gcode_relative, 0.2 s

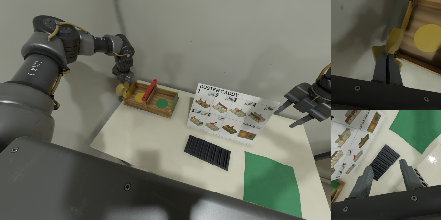R 457 -347 376, 0 0 -100, -75 -66 0, 50. L 643 445 209, 19 40 -90, -1 -91 -41, 3. Head 15 55. Camera 120 18 756, 56 15 -82, 26 -97 0

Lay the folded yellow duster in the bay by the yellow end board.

T2 G91 G1 X25.2 Y25.4 Z-1.4 A1.1 B-1.1 C0.1 S0.0
